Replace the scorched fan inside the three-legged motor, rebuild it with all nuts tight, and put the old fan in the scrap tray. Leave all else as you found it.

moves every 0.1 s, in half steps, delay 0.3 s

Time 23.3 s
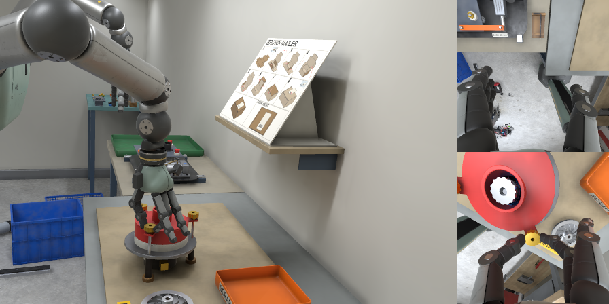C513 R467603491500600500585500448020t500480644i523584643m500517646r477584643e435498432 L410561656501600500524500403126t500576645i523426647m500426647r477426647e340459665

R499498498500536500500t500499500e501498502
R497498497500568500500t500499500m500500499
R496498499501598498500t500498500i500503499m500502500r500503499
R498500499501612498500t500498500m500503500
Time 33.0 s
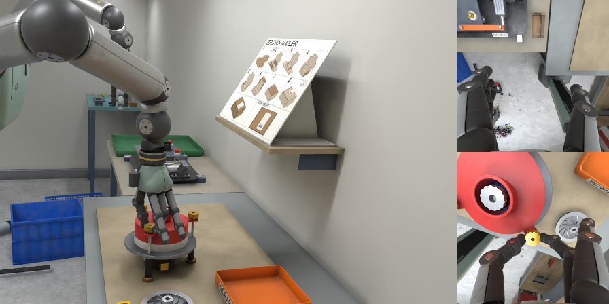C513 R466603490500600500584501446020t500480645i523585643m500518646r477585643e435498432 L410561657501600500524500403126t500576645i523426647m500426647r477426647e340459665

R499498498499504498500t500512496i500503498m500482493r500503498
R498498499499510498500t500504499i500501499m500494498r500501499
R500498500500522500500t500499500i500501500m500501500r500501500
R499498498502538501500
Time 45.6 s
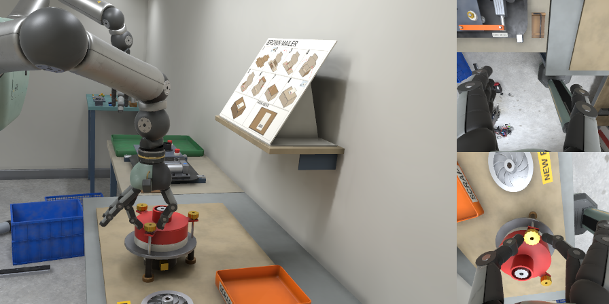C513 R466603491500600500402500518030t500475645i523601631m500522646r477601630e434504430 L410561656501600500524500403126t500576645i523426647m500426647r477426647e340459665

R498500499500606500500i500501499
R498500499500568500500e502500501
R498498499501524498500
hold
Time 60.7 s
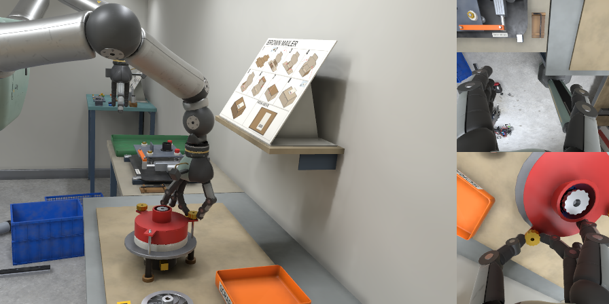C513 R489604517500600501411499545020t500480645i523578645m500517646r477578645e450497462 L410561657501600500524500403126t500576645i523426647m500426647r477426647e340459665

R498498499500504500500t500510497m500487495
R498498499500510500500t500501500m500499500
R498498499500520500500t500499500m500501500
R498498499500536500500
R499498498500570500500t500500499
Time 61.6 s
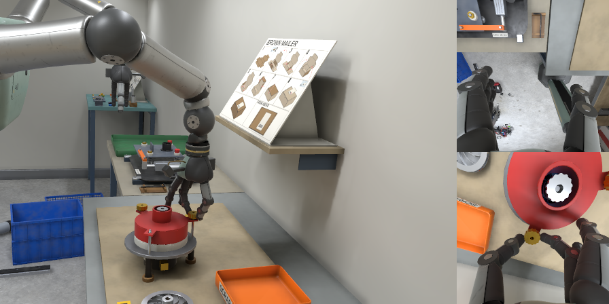C513 R489604517500600501446499584024t500477645i523578645m500519646r477578645e450501461 L410561657501600500524500403126t500576645i523426647m500426647r477426647e340459665

R499500498500618500500t500499500i500510495m500502500r500510495e502510501
R499498498501616498500i500516491r500514492e501498504
R498498499501614498500i500516490r500515491e501504502
R497500497502616501500i500514490m500501500r500513491e501504502
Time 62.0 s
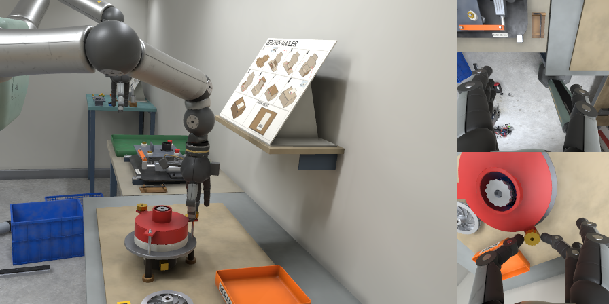C513 R489604517500600500531500595029t500475645i523580644m500521646r477580644e450505460 L410561657501600500524500403126t500576645i523426647m500426647r477426647e340459665

R499498498502616501500i500510493r500511492
R499498498500618500500r500508494e501516496
R499500496501608498500i500503497
R499498498501568498500r500502498
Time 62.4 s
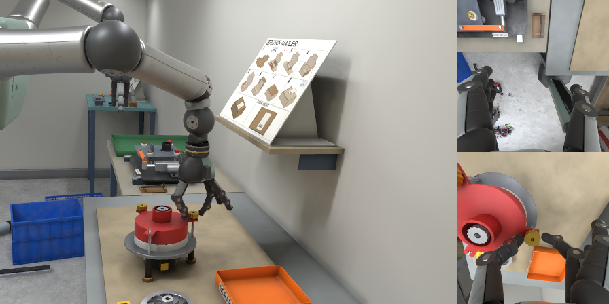C513 R489604517500600500593500537030t500475645i523599632m500523646r477598633e450506459 L410561657501600500524500403126t500576645i523426647m500426647r477426647e340459665

Ri500501499r500502498
hold
R498498499500500500500i500503498
Ri500504496
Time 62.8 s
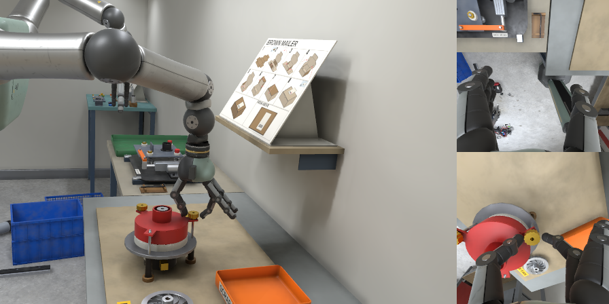C513 R490604516500600500599500486030t500475645i523599633m500523646r477601631e450508458 L410561657501600500524500403126t500576645i523426647m500426647r477426647e340459665

Rt500502500i500502498m500499500r500502498
R498500499500496500500t500505500m500496500
R498500499500490500500
R498500499500482500500t500505500m500496500
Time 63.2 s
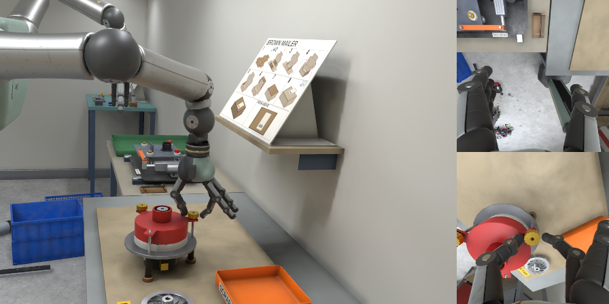C513 R490604517500600500599500485030t500475645i523602630m500523646r477601631e450508458 L410561657501600500524500403126t500576645i523426647m500426647r477426647e340459665

R501498498500470500500t500499500m500496500e501492504
R501498498500436500500t500501500m500499500
R498500499500402500500t500508498i500498502m500491497r500501499e501482511
R498500499500386500500t500514495i500494505m500483493r500498502
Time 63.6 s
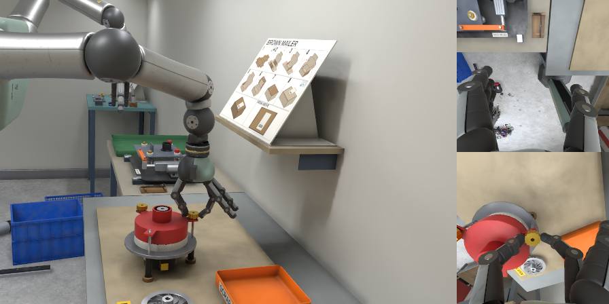C513 R490604517500600500600500500024t500478645i523602629m500519647r477600632e451508459 L410561657501600500524500403126t500576645i523426647m500426647r477426647e340459665

R499498498500382500500t500517493m500477490r500495504e501478513
R499498498500382500500i500494505r500493505
R499496498500382500500t500517493i500494505r500493505e499474512
R498496499500380500500t500517494i500493505r500493505
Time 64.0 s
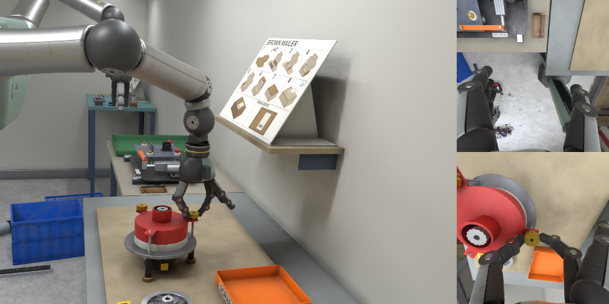C513 R489604517500600500562500579020t500479645i523597634m500517646r477596635e450503460 L410561657501600500524500403126t500576645i523426647m500426647r477426647e340459665

R500498500498382499500i500493505r500493504
R500496500500382500500e499472518
R500496500500382500500i500495503r500496502
R500498500500386500500i500497502m500477490r500495503e499486510
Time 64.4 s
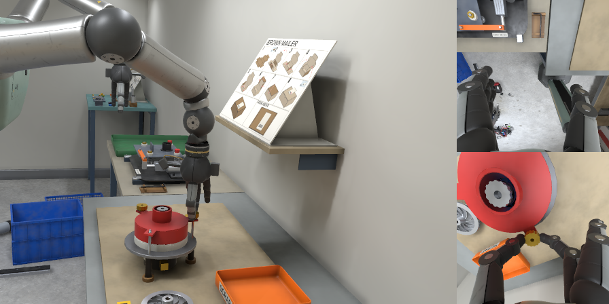C513 R489604517500600500488500599020t500479645i523591639m500517646r477589640e450498462 L410561657501600500524500403126t500576645i523426647m500426647r477426647e340459665

R500496500501392498500i500497502r500494503
R500496500501430498500
R500498500500472500500
Rt500516494i500501499m500477490r500497501
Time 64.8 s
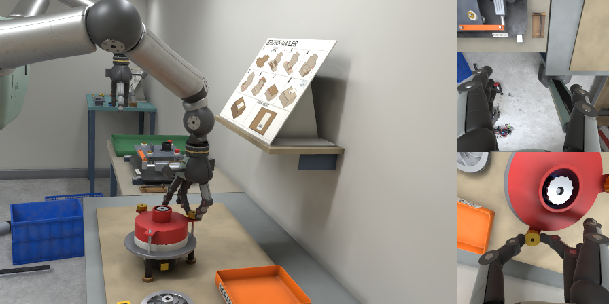C513 R489604517500600500417500556020t500480645i523587641m500517646r477582643e449494464 L410561657501600500524500403126t500576645i523426647m500426647r477426647e340459665

hold
Rt500513496i500501499m500481493r500499500
R499496502501506498500t500505499i500500501m500493498r500501500e502512499
R499498502501510498500t500499500m500499500e504520495
R500498500500520500500m500500499
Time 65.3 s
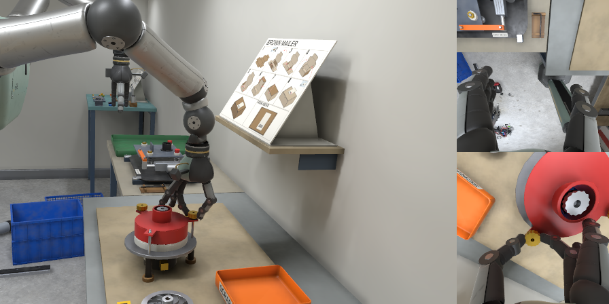C513 R489604517499600500410499544020t500480645i523586641m500518646r477577645e449493465 L410561657501600500524500403126t500576645i523426647m500426647r477426647e340459665

R498498499500536500500m500501500
R498498499501566498500t500499500
R498498499500598500500t500497500m500502500
R499500498502614501500
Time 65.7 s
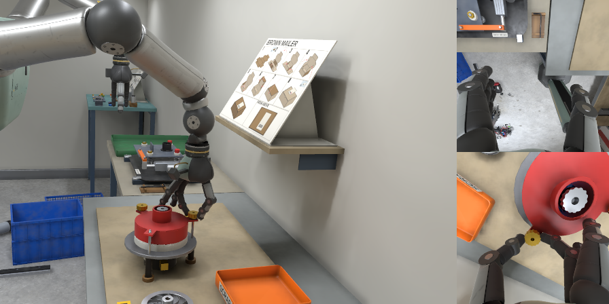C513 R489604517500600500416500554024t500478645i523586642m500520646r477579645e450496463 L410561657501600500524500403126t500576645i523426647m500426647r477426647e340459665

R499500498502618501500t500498499e502522492
R499498498500616500500i500504498m500501500r500506497
R498498499500616500500i500510493m500501500r500513492
R498500499501614498500m500501500r500517489e502520499
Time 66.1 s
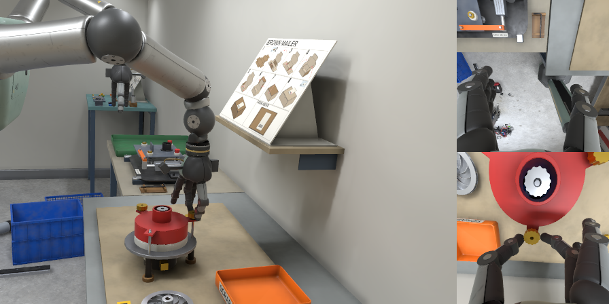C513 R490604517500600501485499599028t500475645i523586642m500521646r477579645e450501461 L410561657501600500524500403126t500576645i523426647m500426647r477426647e340459665

R499498498501618498500i500508494m500501500r500513491e502512501
R497498497502616501500t500500501i500509493r500510492e501504502
R499500498502616501500i500507494r500507494e501498504
R499498498500618500500
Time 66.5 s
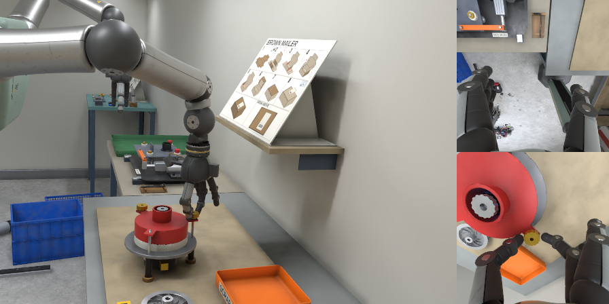C513 R490604517500600500558500581029t500475644i523594636m500522647r477593637e450505460 L410561657501600500524500403126t500576645i523426647m500426647r477426647e340459665

R499498498501612498500r500504498e502516501
R499500498501574498500r500501500
Ri500501499r500501499
R496498499502504501500
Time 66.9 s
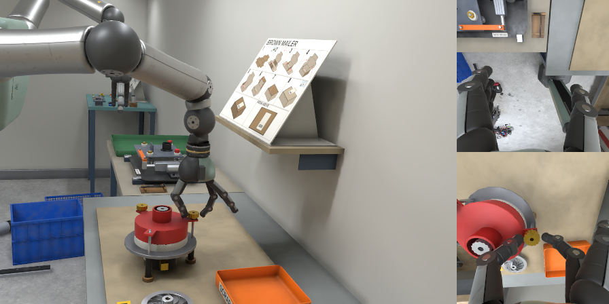C513 R490604517500600500600500498030t500475645i523602630m500523647r477601630e450506459 L410561657501600500524500403126t500576645i523426647m500426647r477426647e340459665

hold
Rt500502500m500499500
R499498498500496500500t500506500m500495500
R499498498500492500500
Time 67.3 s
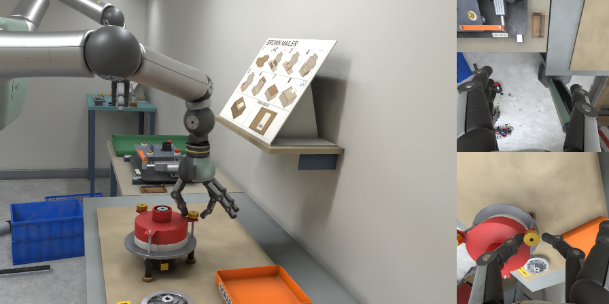C513 R490604517500600501599500485030t500475645i523602629m500523647r477602629e450507459 L410561657501600500524500403126t500576645i523426647m500426647r477426647e340459665

R498498499500484500500t500506500m500495500
R496498499500472500500t500503499m500497499
R498498499498438499500t500509496i500496503m500488495r500499502
R499498498498402499500t500514494i500494505m500479491r500496503e502480515
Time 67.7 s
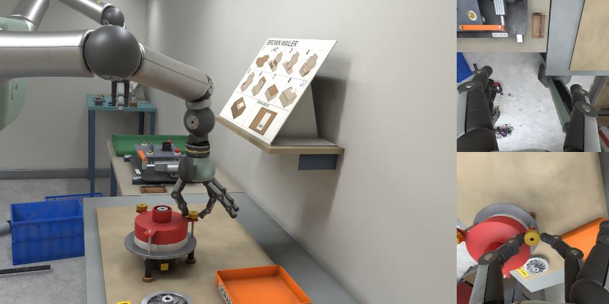C513 R490604517500600501599500490023t500478646i523602629m500519647r477602629e450507459 L410561657501600500524500403126t500576645i523426647m500426647r477426647e340459665

R498498499500386500500t500516493i500494505m500476489r500494505
R498498499500384500500t500516494i500494505m500477490r500494505
R498496499500382500500i500494505r500494505e500476515
R498496499500380500500i500493505r500494505
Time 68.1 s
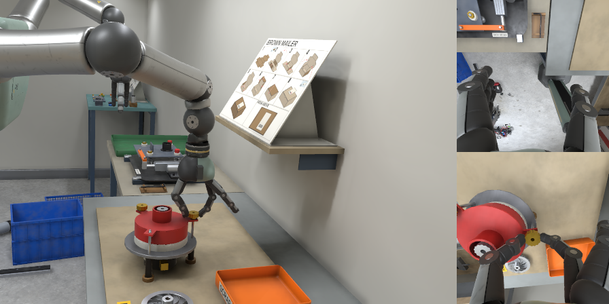C513 R489604517500600500590500544020t500480645i523598632m500518646r477600631e450503460 L410561657501600500524500403126t500576645i523426647m500426647r477426647e340459665

R498498499500382500500i500493504r500493505e500474516
R498496499500384500500i500493504r500493504
R498496499500382500500i500493504r500493504
R498498499498382499500i500493504r500493504
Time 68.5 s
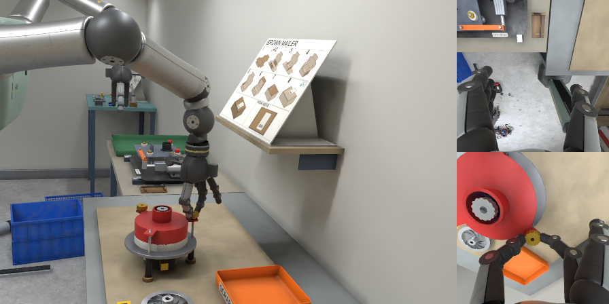C513 R489604517500600500523500597020t500480645i523591638m500517646r477593637e450498462 L410561656501600500524500403126t500576645i523426647m500426647r477426647e340459665

R496496499498386499500i500493504r500493504
R496496499500388500500r500493504e500492508
R498498499500422500500
hold
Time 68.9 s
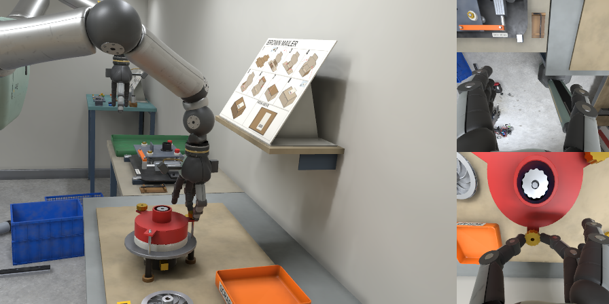C513 R489604517500600500440500580020t500480645i523583643m500517646r477585642e449493464 L410561656501600500524500403126t500576645i523426647m500426647r477426647e340459665

R496496499500494500500
hold
hold
R498498499500504500500t500514495m500481492e502512499
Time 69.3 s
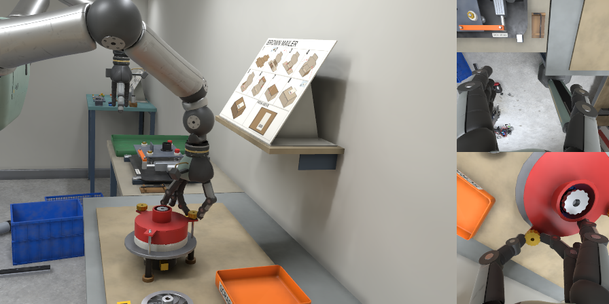C513 R489604517500600500411500545020t500480645i523579645m500517646r477579645e449493465 L410561656501600500524500403126t500576645i523426647m500426647r477426647e340459665

R498498499500510500500t500506498m500492497e504520495
R498496499501522498500t500499500m500500501e504524493
R498498499501538498500m500501500
R498498499500570500500t500499500
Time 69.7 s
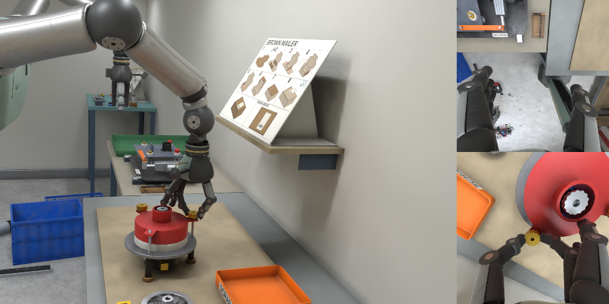C513 R489604517500600500412499547020t500480645i523579645m500517646r477579645e450495463 L410561657501600500524500403126t500576645i523426647m500426647r477426647e340459665

R498500499500600500500m500500499
R499500498500614500500t500498500m500502500e504524495
R499498498502616501500m500502500e502514499
R499498498502616501500t500498499
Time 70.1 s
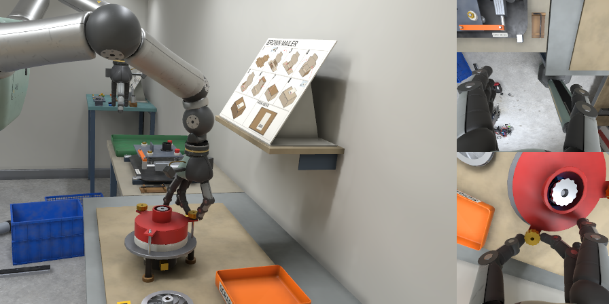C513 R489603517500600500446500584024t500477645i523579645m500519646r477579645e450500461 L410561657501600500524500403126t500576645i523426647m500426647r477426647e340459665

R499498498500618500500t500499500i500503499m500501500r500503498
R497500497500618500500i500513493m500501500r500513492e502522499
R499500498501616498500i500513492m500502500r500514492e501506502
R498498499501616498500i500510493r500513492e501496504
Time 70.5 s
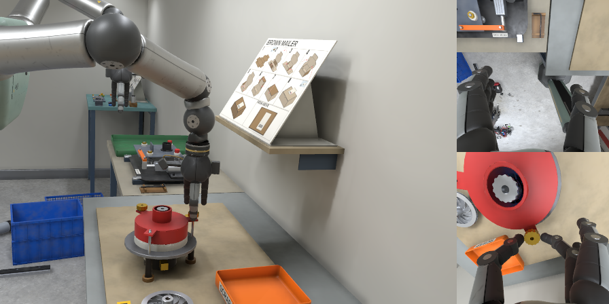C513 R489603517500600500520500598028t500475645i523579645m500521646r477579645e450504460 L410561657501600500524500403126t500576645i523426647m500426647r477426647e340459665

R498496499502616501500i500512491r500511492e501498504
R499498498502618501500i500511492r500510493
R499500496500608500500r500507494
R497500497500570500500i500503497
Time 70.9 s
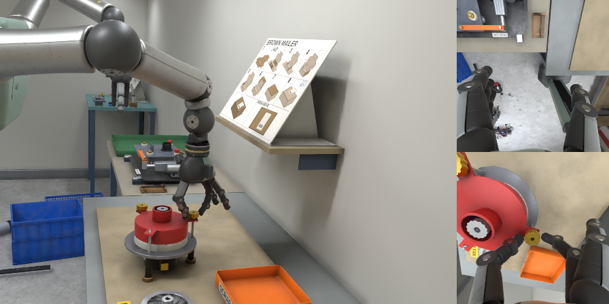C513 R489603517500600500588500547030t500475645i523592637m500523646r477594636e450504460 L410561657501600500524500403126t500576645i523426647m500426647r477426647e340459665

Ri500502498r500502498
Ri500503497
R499498498
Rt500502500i500503497m500499501r500503497
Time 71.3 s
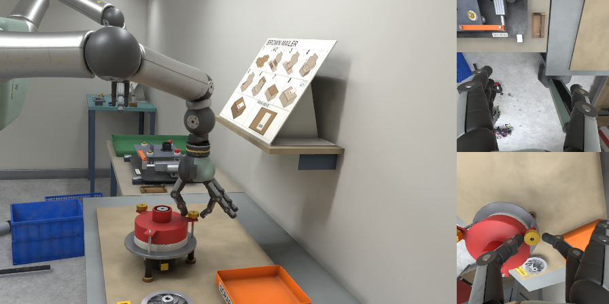C513 R489603517499600500599501486030t500475645i523600632m500523646r477599632e450508459 L410561657501600500524500403126t500576645i523426647m500426647r477426647e340459665

R499498498501496498500t500506500m500496501r500502498
R498500499500492500500m500495500
R499500498500484500500t500506500m500494500
R499498498500470500500t500503499i500503497m500496499e502490509
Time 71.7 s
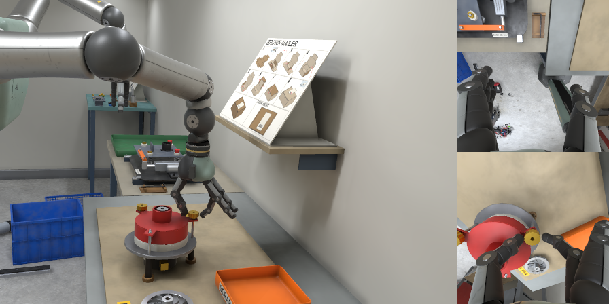C513 R490603517500600500599500486029t500476645i523600632m500523647r477600631e450508458 L410561657501600500524500403126t500576645i523426647m500426647r477426647e340459665

R501498498500434500500t500508497i500501499m500488496r500500499
R500500500500400500500t500514494i500498502m500480491r500497502
R498498499500386500500t500517493i500495504m500477489r500495504e501478513
R498498499500382500500t500518493i500494504m500477490r500495504
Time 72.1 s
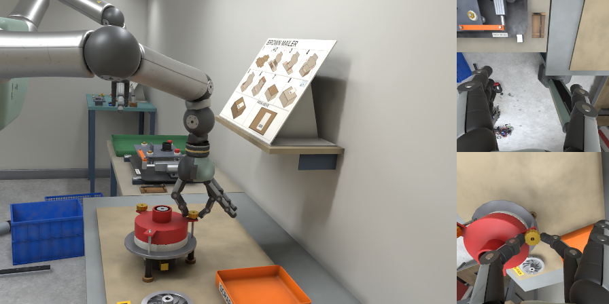C513 R489603517500600500600500506022t500479646i523599632m500519647r477600632e450506459 L410561657501600500524500403126t500576645i523426647m500426647r477426647e340459665

R498498499500380500500i500494504r500497502
R498496499500384500500i500494504r500498502e499476512
R498498499500384500500i500493504r500498501
R498498499500380500500i500493504r500498501e499472518
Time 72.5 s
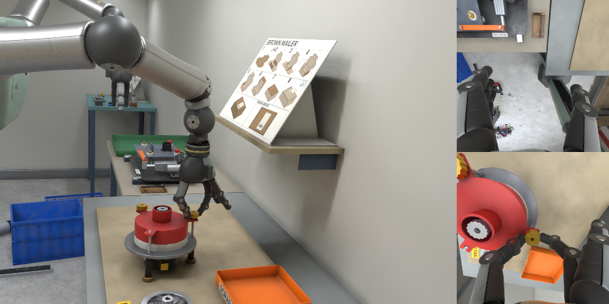C513 R489604517500600500560500580020t500480645i523593637m500517646r477592638e450501461 L410561657501600500524500403126t500576645i523426647m500426647r477426647e340459665

R496496499500380500500i500494503
R496496499498382499500i500494503
R499498498498384499500e499490510
R497498497500394500500i500495502
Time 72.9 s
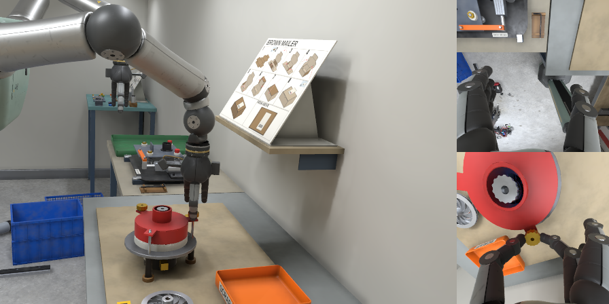C513 R489603517500600501477499597020t500480645i523585642m500517646r477586642e450495463 L410561657501600500524500403126t500576645i523426647m500426647r477426647e340459665

R497496497500430500500
R498498499500474500500
R498498499
hold
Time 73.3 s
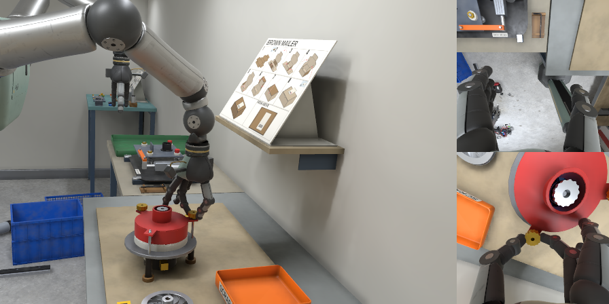C513 R489603517500600500413500550020t500480645i523579644m500517646r477584643e449493465 L410561657501600500524500403126t500576645i523426647m500426647r477426647e340459665

Rt500513495m500481492r500504497
R499498498501504498500t500505499m500492498r500502499
R499498498501508498500t500499500m500500501r500501500e503514497
R496498499500520500500m500501500e505524495
R498498499500534500500
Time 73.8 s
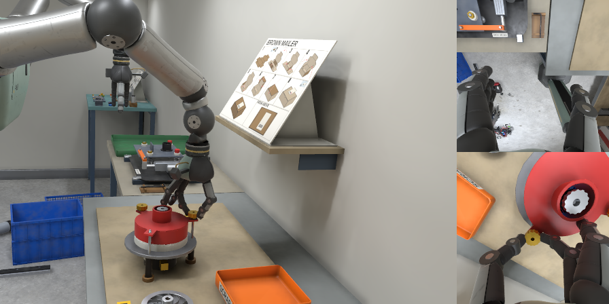C513 R489603517500600500411500546020t500480645i523578645m500518646r477584643e449493465 L410561657501600500524500403126t500576645i523426647m500426647r477426647e340459665

R499500498500566500500t500500499m500501499
R499498498500598500500t500498499i500505498m500503499r500503498
R497498497500612500500t500497500
R498498499502616501500t500497500r500502499e503520497
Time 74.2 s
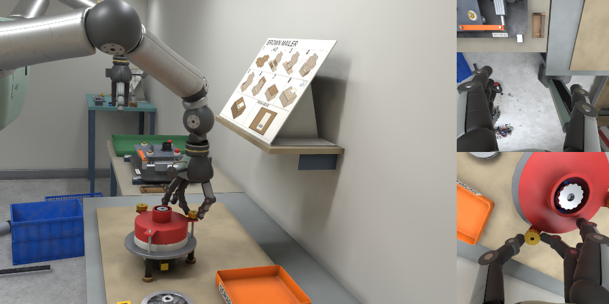C513 R489603517500600500422500563024t500478645i523578645m500520647r477585643e450497462 L410561657501600500524500403126t500576645i523426647m500426647r477426647e340459665

R499500498502616499500t500499500i500507496r500506496
R499500498501618498500i500513492r500510493e502516499
R499500498500618500500i500513491m500501501r500510493
R500498500502618501500i500512491r500506495e503518503
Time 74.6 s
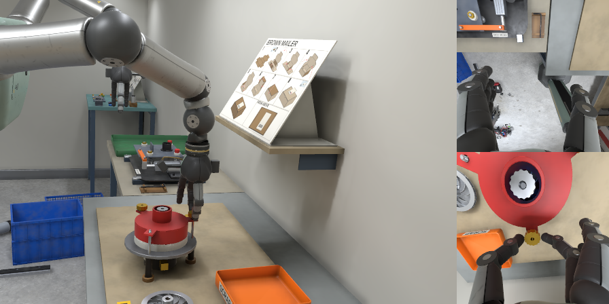C513 R489603517500600500496500600029t500475645i523582643m500522646r477588641e450502460 L410561657501600500524500403126t500576645i523426647m500426647r477426647e340459665

R499498498502618501500i500509493r500504496e502514501
R499498498500618500500i500505496r500504497e501498504
R499498498500616500500i500504497
R499498498501610498500r500505496e502512501
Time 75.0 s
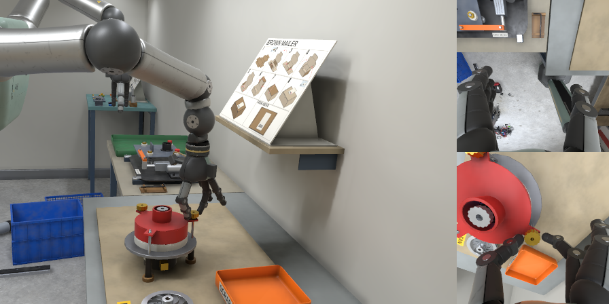C513 R490603517500600500574500567030t500475645i523597633m500523647r477595636e450505459 L410561657501600500524500403126t500576645i523426647m500426647r477426647e340459665

R497500497501574498500r500504497
Rr500504496
R498498499502504501500
Rr500504496
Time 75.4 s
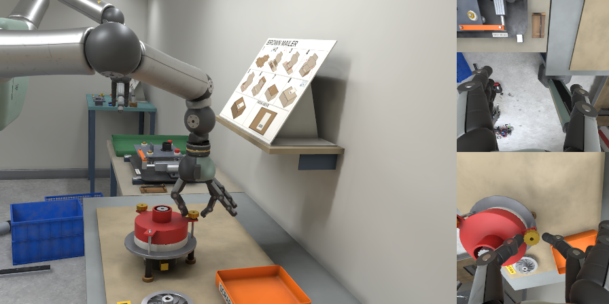C513 R490603516500600500600500491030t500475645i523602629m500523647r477599633e450506459 L410561657501600500524500403126t500576645i523426647m500426647r477426647e340459665

Rt500501500m500498500r500504496
R499498498500496500500t500505500m500494500r500504496
R499498498498492499500
R498498499498484499500t500502500m500494500
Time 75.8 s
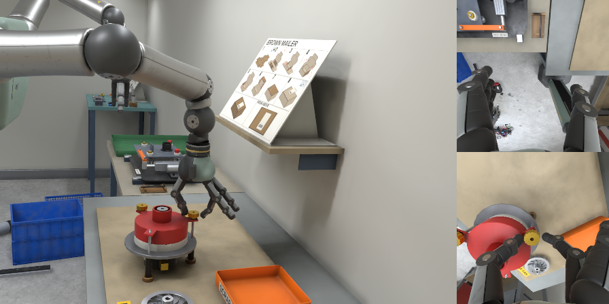C513 R490603517500600501599500485030t500475645i523603629m500523647r477599633e450506459 L410561657501600500524500403126t500576645i523426647m500426647r477426647e340459665

R498500499500472500500t500503499m500495498
R498500499500438500500t500509497i500495504m500487495r500502498
R499498498500402500500t500515494i500494505m500479490r500499501e500480508
R498498499500384500500t500516494i500494505m500478490r500496503
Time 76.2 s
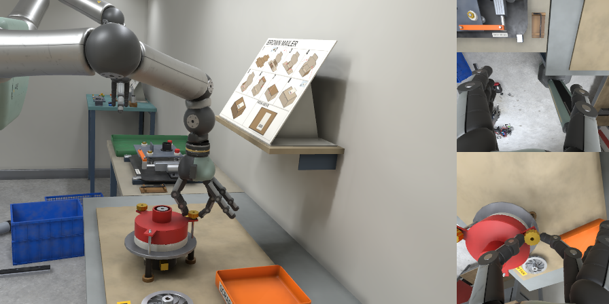C513 R490603517500600500600500495023t500478645i523603629m500518647r477598633e450506459 L410561657501600500524500403126t500576645i523426647m500426647r477426647e340459665

R496498499500382500500t500516494i500494505m500477490r500495504e499474512
R496496499500384500500t500516494i500494505r500495504
R498496499500382500500i500493505r500495504
R499496498500380500500i500493504e500474516
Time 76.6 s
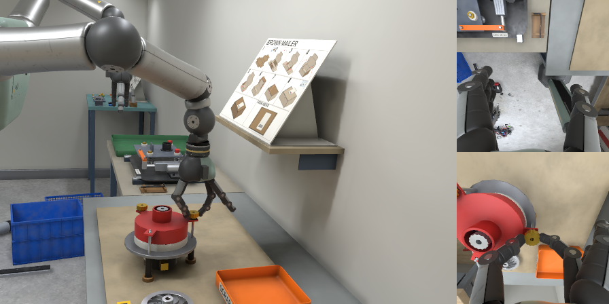C513 R490604517500600500578500562020t500479644i523597634m500517646r477595636e450501461 L410561657501600500524500403126t500576645i523426647m500426647r477426647e340459665

R499496498500380500500i500494504
R498498499498384499500i500494504
R498498499498386499500i500494504
R499496498500388500500i500497501e498490506
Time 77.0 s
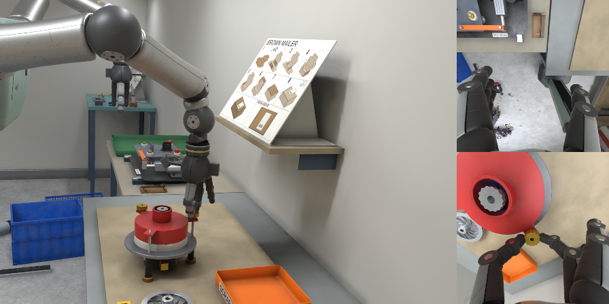C513 R489603517500600501501499600020t500479644i523588640m500517646r477589640e450496463 L410561657501600500524500403126t500576645i523426647m500426647r477426647e340459665

R499496498500388500500e501504502
R499498498500422500500
R499498498500466500500i500497501
Ri500495502
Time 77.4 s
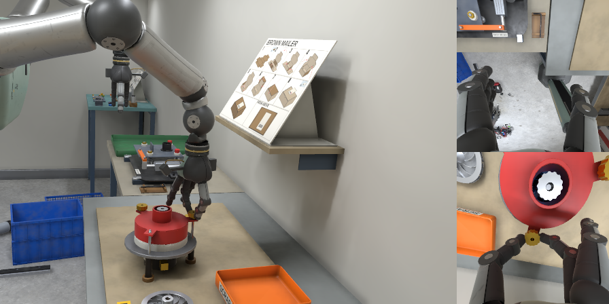C513 R489603517500600500425499566020t500479644i523583643m500517646r477587641e449494464 L410561657501600500524500403126t500576645i523426647m500426647r477426647e340459665

hold
Rt500514495m500479491r500501499
R498498499501504498500t500506498i500501500m500490497r500501500e502510499
R498496499501508498500t500499500i500502499m500500501e503516497
